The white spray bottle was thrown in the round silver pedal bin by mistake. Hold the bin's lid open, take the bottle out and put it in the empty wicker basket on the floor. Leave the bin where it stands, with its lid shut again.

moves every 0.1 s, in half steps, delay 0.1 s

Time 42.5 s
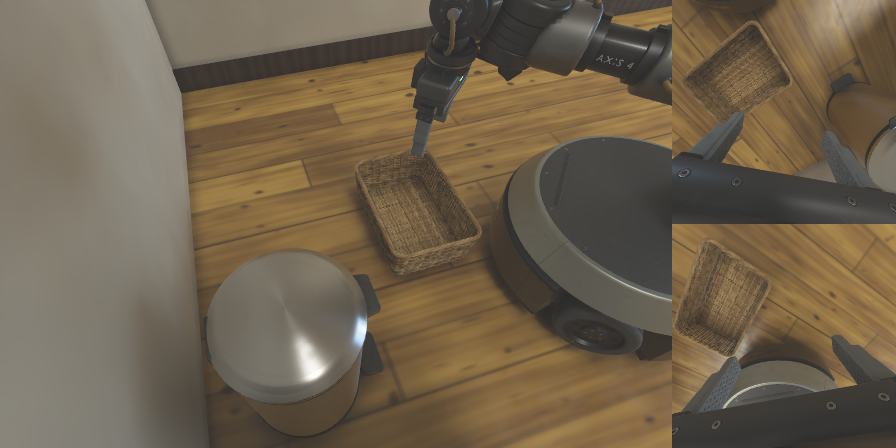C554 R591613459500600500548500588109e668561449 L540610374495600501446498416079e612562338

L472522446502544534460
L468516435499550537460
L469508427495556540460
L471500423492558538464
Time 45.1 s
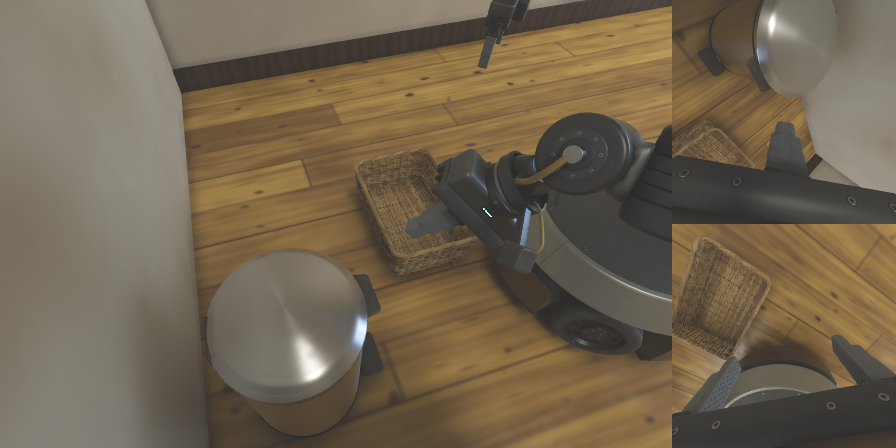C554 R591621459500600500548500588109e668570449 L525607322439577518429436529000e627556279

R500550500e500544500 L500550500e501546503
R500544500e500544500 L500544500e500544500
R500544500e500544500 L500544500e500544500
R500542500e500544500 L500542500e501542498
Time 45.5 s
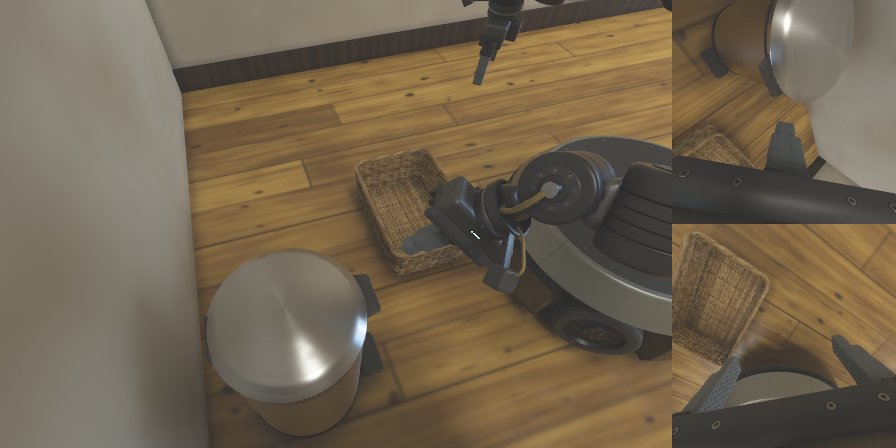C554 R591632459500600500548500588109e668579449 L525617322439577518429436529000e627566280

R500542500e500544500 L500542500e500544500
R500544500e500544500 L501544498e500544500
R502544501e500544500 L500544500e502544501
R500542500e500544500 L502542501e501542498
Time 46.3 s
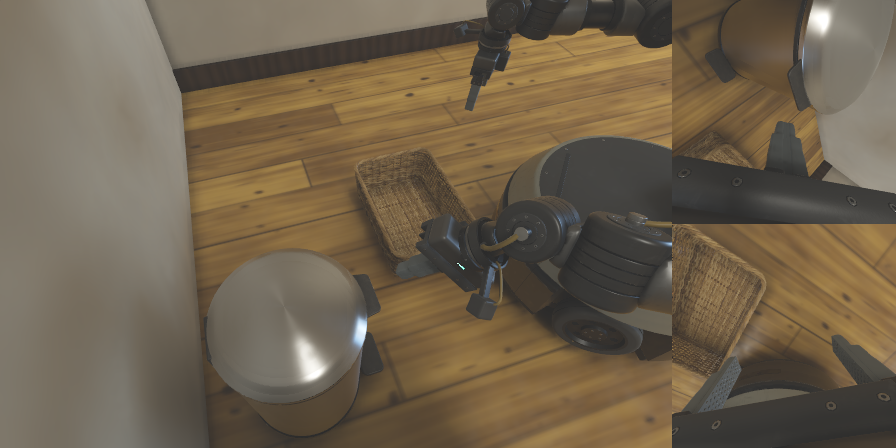C554 R591650459500600500548500588109e668597449 L525635322439577518429436529000e627583280

R500542500e500544500 L500542500e500544500
R500544500e500544500 L500544500e500544500
R500540500e500544500 L500538500e499542497
R500530500e499544502 L500530500e498540495
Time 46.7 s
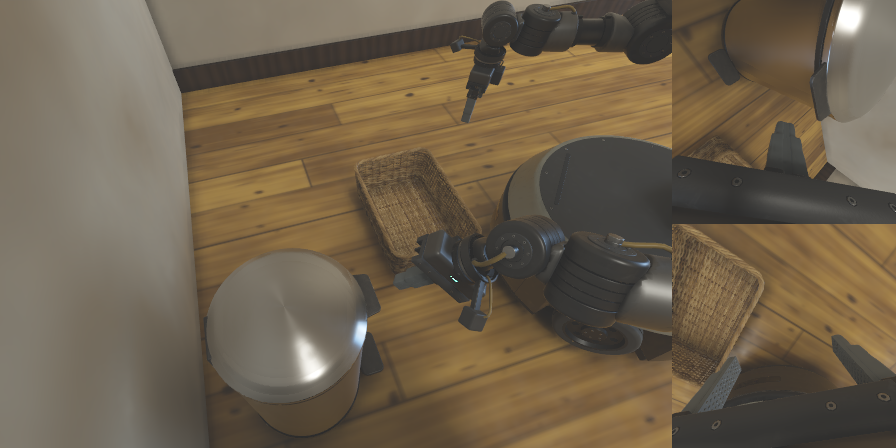C554 R591657459500600500548500588109e668603449 L525643322439577518429436529000e627590280

R500516500e499530502 L500516500e497526497
L500506500e499510497
hold
hold
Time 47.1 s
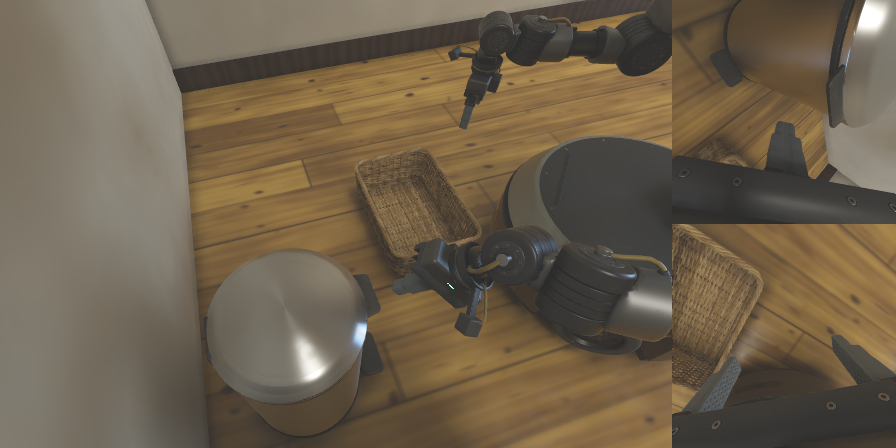C554 R591661459500600500548500588109e668609450 L525647322439577518429436529000e626596279

hold
hold
L486502496
L474504490
L460506487
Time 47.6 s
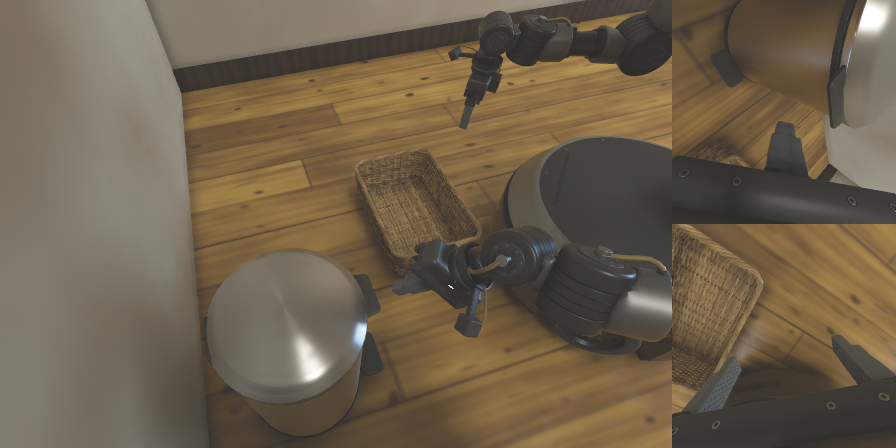C554 R591661459500600500548500588109e668609450 L524647322439577518429436529000e624596279

L456506485502498501500
L460502487
L468494488
L477470492498500504500
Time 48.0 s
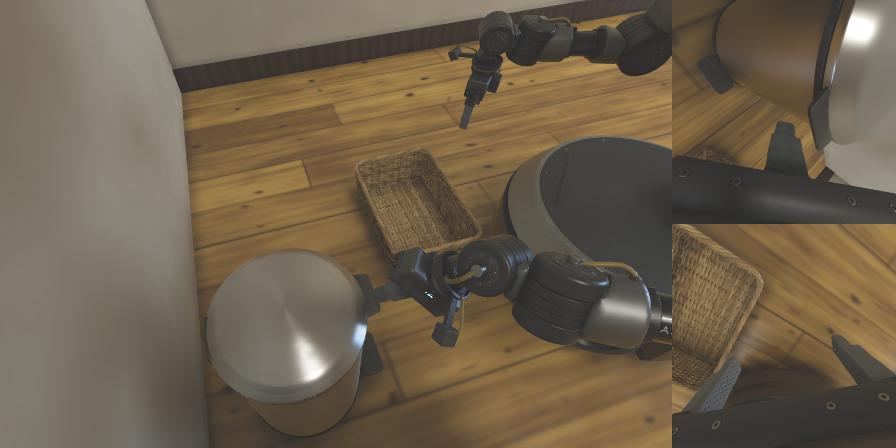C554 R591661459500600500548500588109e668609450 L516648319438577519429436528000e617595279

L483444494497500507500
L479420493494500513500
L474412490493498515500
L467408490493498515500e476484485
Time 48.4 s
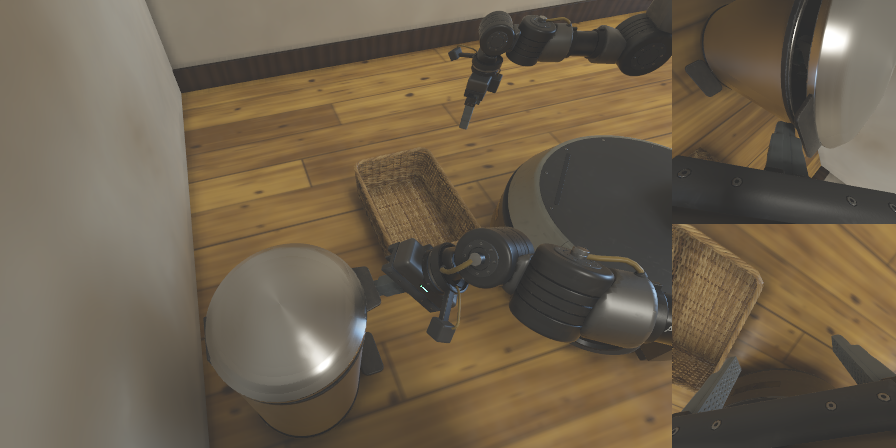C554 R591661459500600500548500588109e668609450 L513636318434573517432433530000e616592275

L461410489493500515500
L456412487493500515500
L451416487493500515500
L449420486493500515500
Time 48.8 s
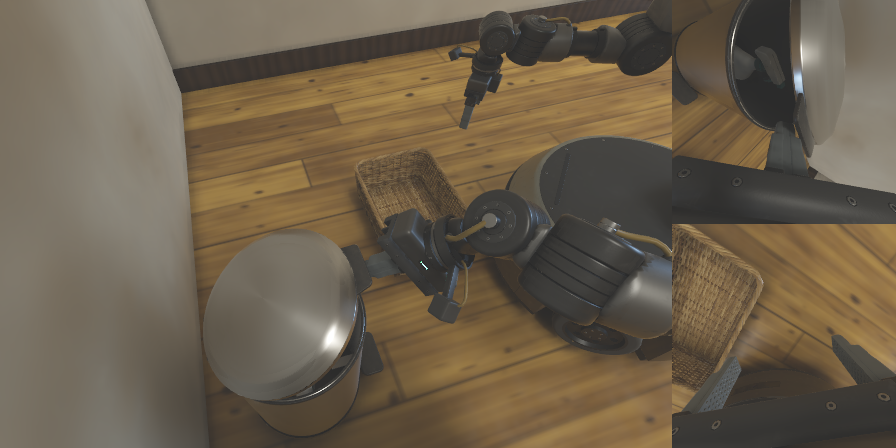C554 R591662459500600500548500588109e668609450 L506618316427567513440428533000e609588272

L447418485493500515500
L442422483493500515500
L438428481493500515500
L435434480491498516500
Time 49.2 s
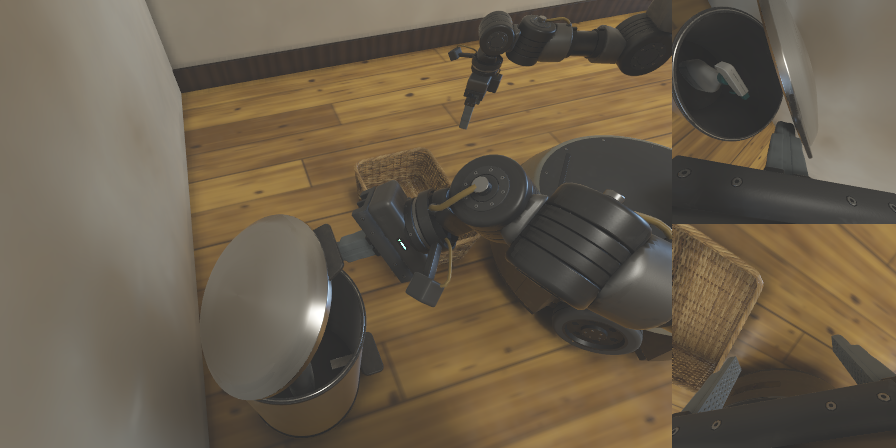C554 R591661459500600500548500588109e668609450 L494603313420560510447423536000e599583269

L428438479493498516500
L425446477493498516500e459492513
L421452476492500518500e460494515
L419458475492500518500
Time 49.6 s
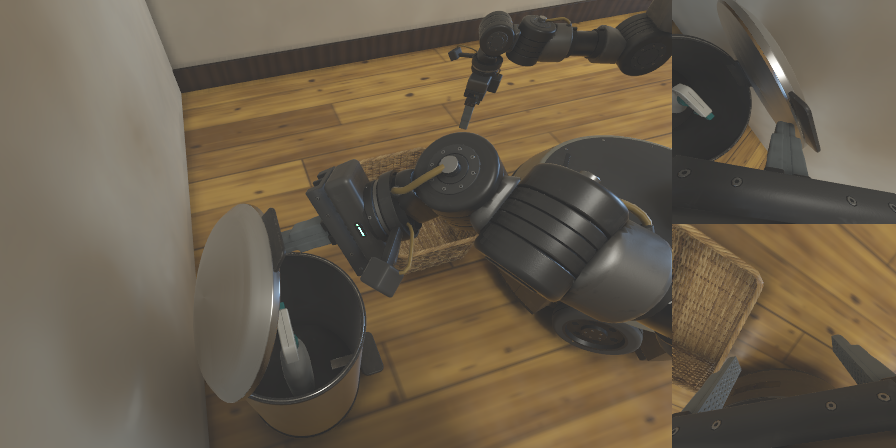C554 R591661459500600500548500588109e668609450 L479591308414551506455420540000e590580271

L417466476492498518500
L415474475493498516500
L415480475493498516500
L423486477493498515500
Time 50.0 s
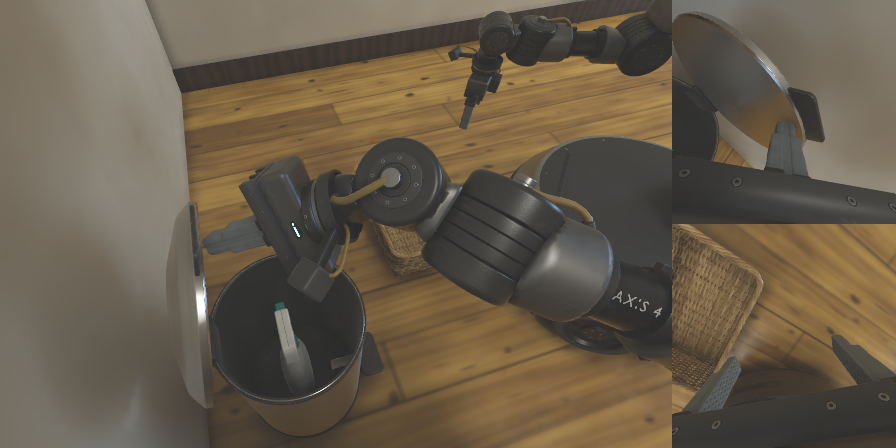C554 R591662459500600500548500588109e668609450 L462584303409541503465418544000e581577275

L435492480494498513500
L452498485495500511500
L469500491497500507500
L486502496
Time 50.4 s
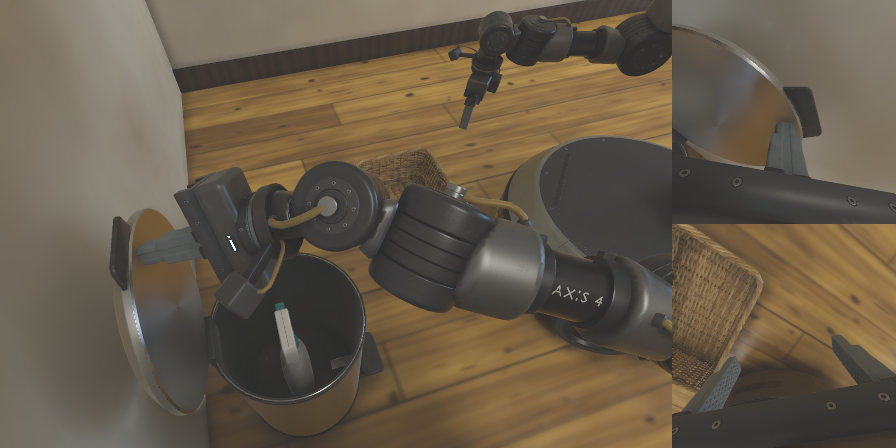C554 R591662459500600500548500588109e668609450 L449583300406533502471417547000e575575278

hold
hold
hold
hold
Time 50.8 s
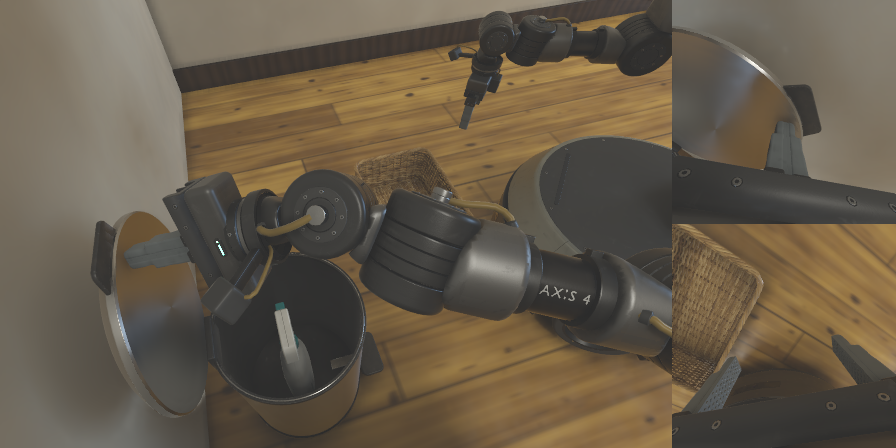C554 R591662459500600500548500588109e668609450 L448583299406533501472416547000e574575278

L514504504498500499500
L528514506496498498540
L545536498489492495540
L551562488481486489540
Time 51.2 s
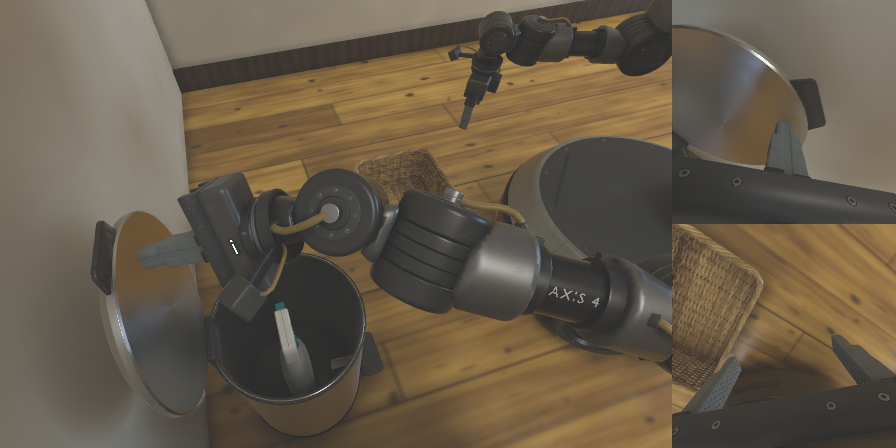C554 R591662459500600500548500588109e668609450 L453586300406534498469419549006e578577277

L542586469470478484540
L527600453462472481540e503516517
L521608457459468473540
L527608475463468464540
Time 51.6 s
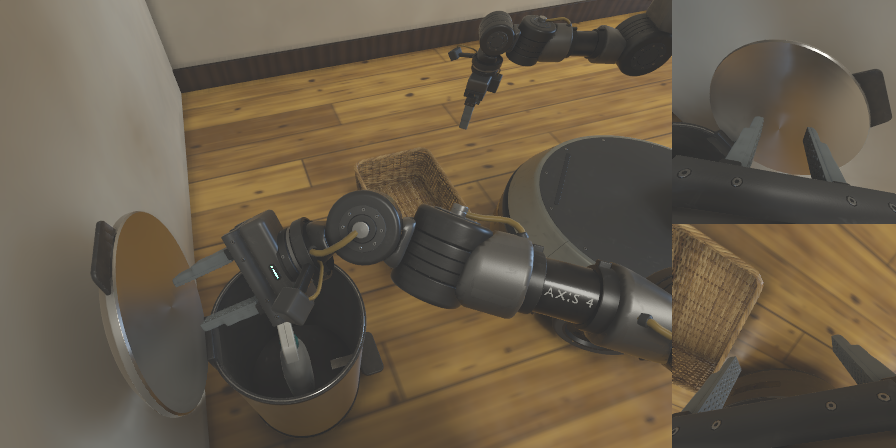C554 R591661459500600500548500588109e668609450 L460606292414543473450437560064e580580279

L539598511475470454540
L550590544486472443532
L558574572499476438500
L560562586506480437500
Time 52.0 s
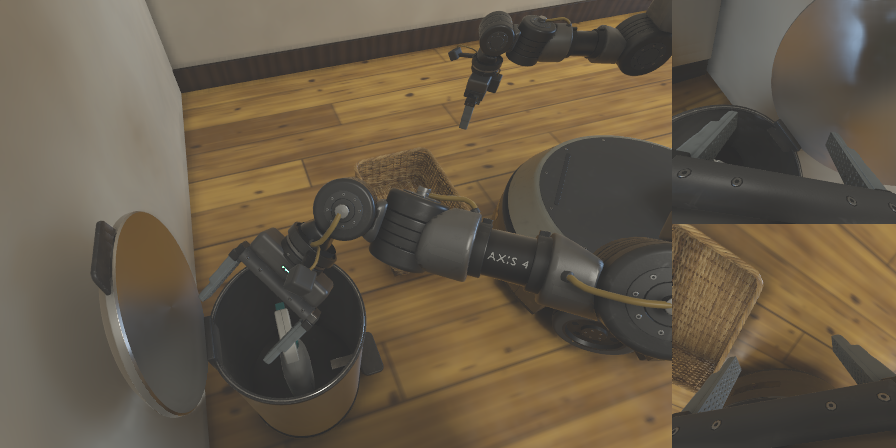C554 R591662459500600500548500588109e668609450 L470624299441565453422468554110e572583292

L556560586510482443500
L547564576509484449500
L534566550506488463500
L521562531504492476500
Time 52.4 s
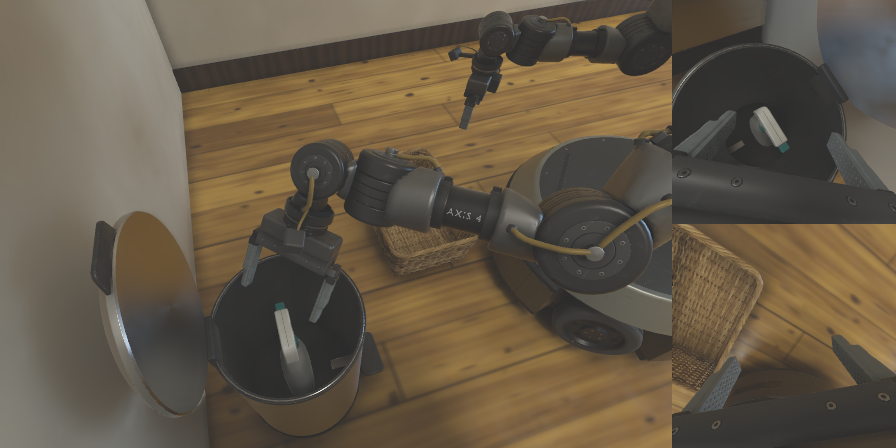C554 R591662459500600500548500588109e668609450 L480637313472583452410495543110e567587310

L510548511501496487500
L503532503502498495500
L501516498
hold
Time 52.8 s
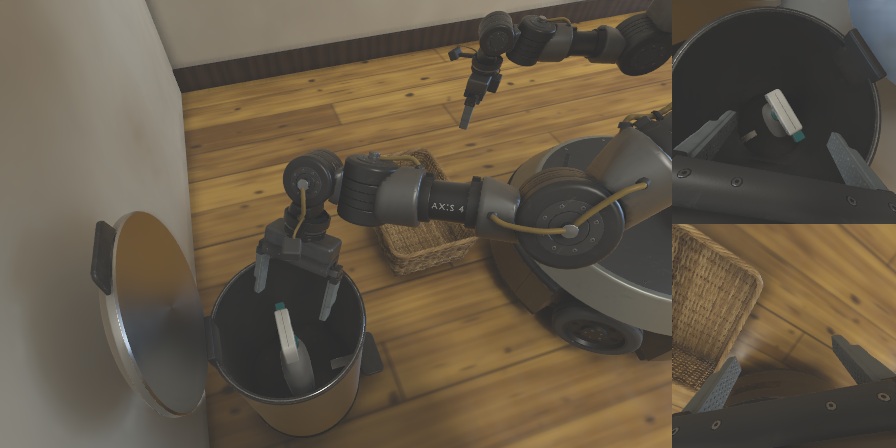C554 R591662459500600500548500588109e668609450 L481645314478585452409500541110e565587315

hold
hold
L498510495
L495522487
L490538478
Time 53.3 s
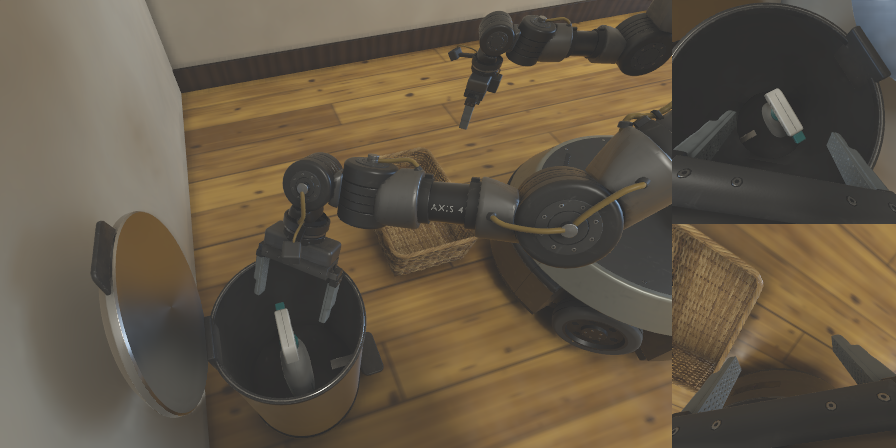C554 R591662459500600500548500588109e668609450 L481647313478585452409500541110e565587315

L488546473
L487552470
L489550471
L491540476
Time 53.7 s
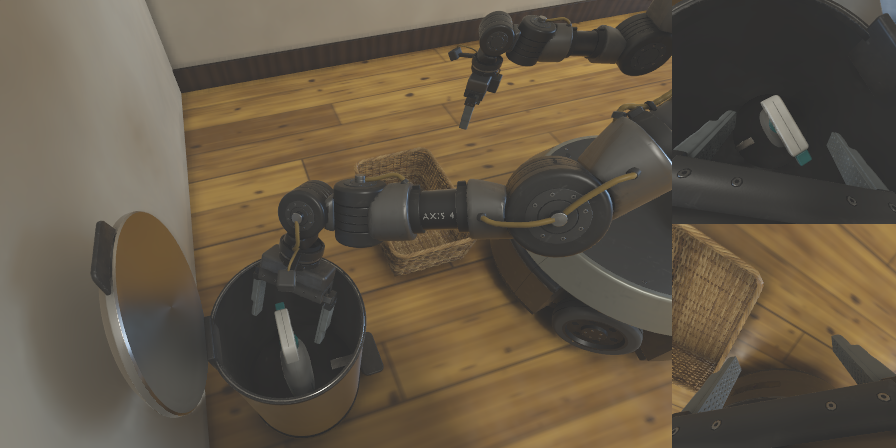C554 R591662459500600500548500588109e668609450 L478657307478585453409500541110e562585318

L494532480
L493522486
L495518491
L498510495
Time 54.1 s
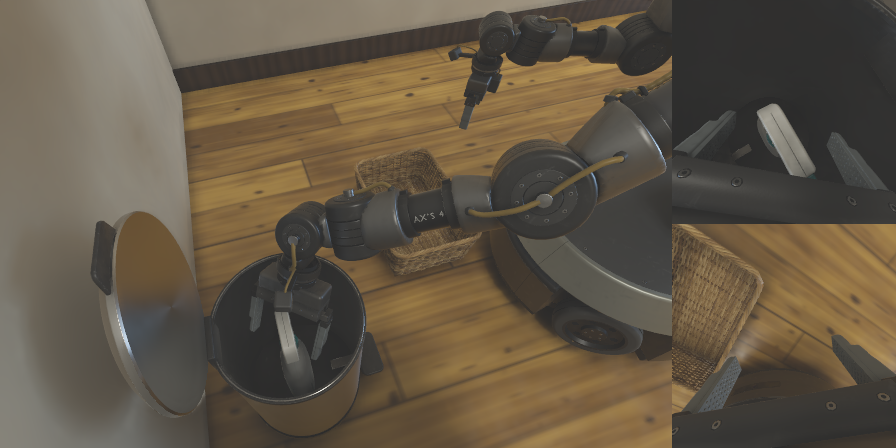C554 R591662459500600500548500588109e668609450 L477662304478585452409500541110e558581322

hold
hold
L500500500498500499460
L500500500498500499460
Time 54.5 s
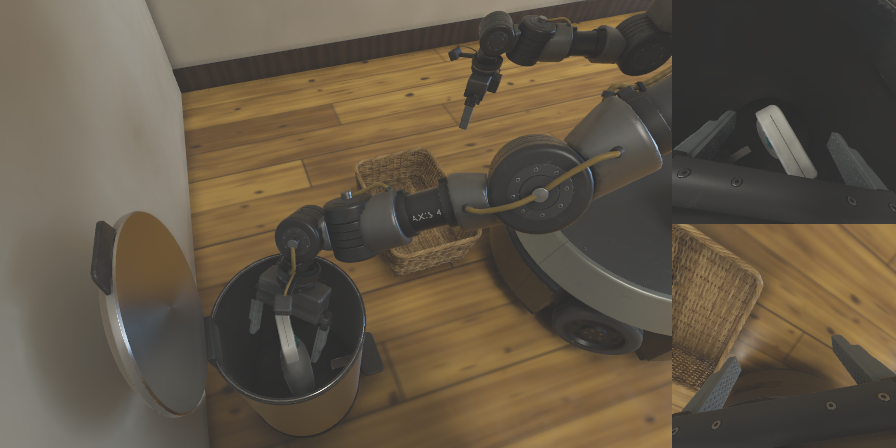C554 R591662459500600500548500588109e668609450 L477663304478585452409500541110e557581322

L499498502500500500460
hold
L500500500500500500460
L500500500500500500460
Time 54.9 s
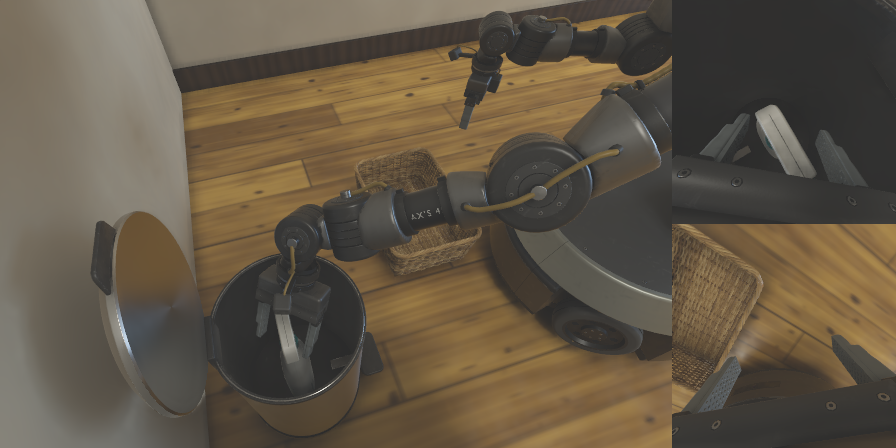C554 R591662459500600500548500588109e668609450 L476663304478585452409500541067e557581323

L500500500500500500460
L500500500500500500460
L502500501500500500462
hold
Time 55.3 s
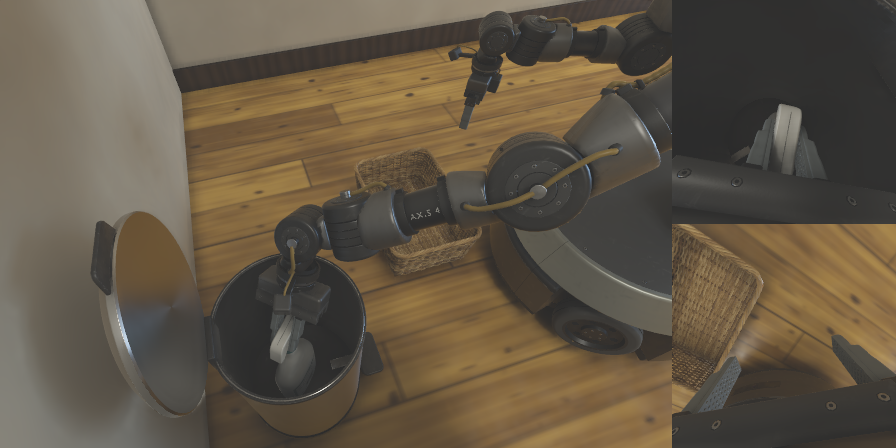C554 R591662459500600500548500588109e668609450 L477663304478585452409500541024e557581323

L500500500
hold
hold
hold
L501486503
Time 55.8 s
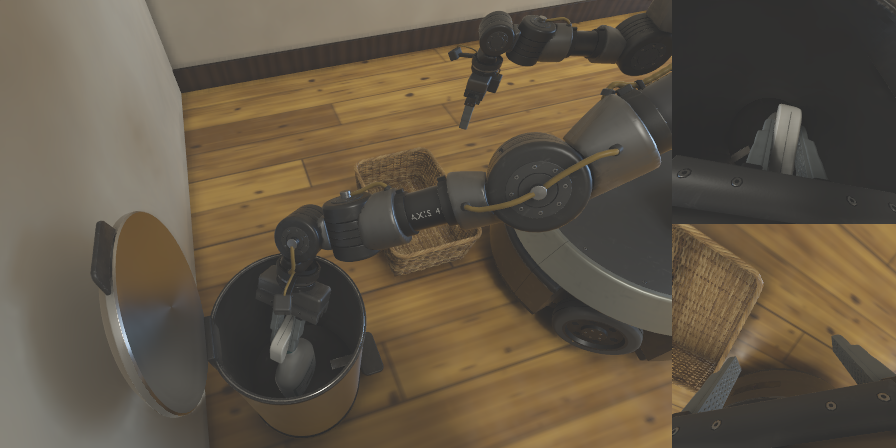C554 R591662459500600500548500588109e668609450 L477663304478585452409500541024e557581323

L499468506e519518482
L496438509499502502500e525520469
L495414515498504504500
L496392518498506505500
